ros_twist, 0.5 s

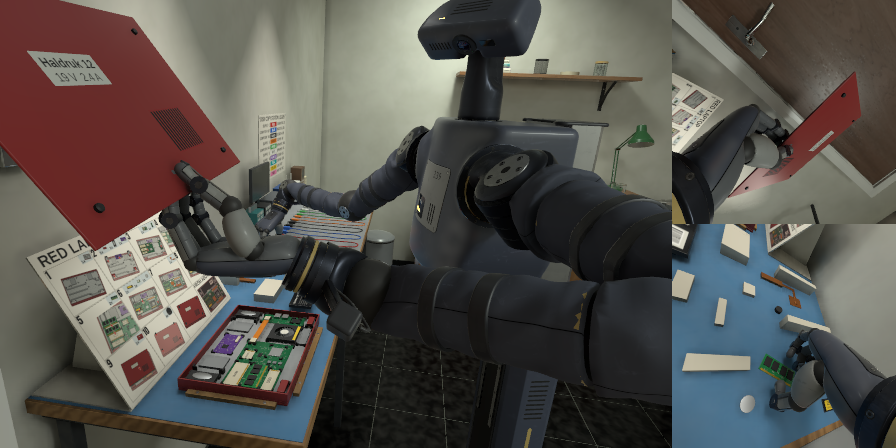R 445 -625 14, 0 0 -100, 69 72 0, 25, tips 17 19 106, 16 74 108, 6 44 74, -10 40 66, -21 39 60. L 482 321 443, 49 -14 86, -86 3 50, 0, tips 15 -41 124, 21 -53 125, 5 -51 125, -11 -48 118, -28 -53 108. Base. Camera 376 724 522, -11 -95 -29, -99 10 4

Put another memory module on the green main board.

right_twist: {linear: {x: 0.005, y: 0.000, z: -0.023}, angular: {x: 0.01, y: -0.01, z: 0.02}}
right_gripper: {position: 0.025}
right_thumb: {thumb_x: 0.000, thumb_y: 0.000, thumb_z: 0.000}
right_index: {index_x: 0.000, index_y: 0.000, index_z: 0.000}
right_middle: {middle_x: 0.000, middle_y: 0.000, middle_z: 0.000}
right_ring: {ring_x: 0.000, ring_y: 0.000, ring_z: 0.000}
right_little: {little_x: 0.000, little_y: 0.000, little_z: 0.000}
left_twist: {linear: {x: 0.000, y: 0.000, z: 0.000}, angular: {x: 0.00, y: 0.00, z: 0.00}}
left_gripper: {position: 0.000}
left_thumb: {thumb_x: 0.000, thumb_y: 0.000, thumb_z: 0.000}
left_index: {index_x: 0.000, index_y: 0.000, index_z: 0.000}
left_middle: {middle_x: 0.000, middle_y: 0.000, middle_z: 0.000}
left_ring: {ring_x: 0.000, ring_y: 0.000, ring_z: 0.000}
left_little: {little_x: 0.000, little_y: 0.000, little_z: 0.000}
cmd_vel: {linear: {x: 0.000, y: 0.000}, angular: {z: 0.000}}
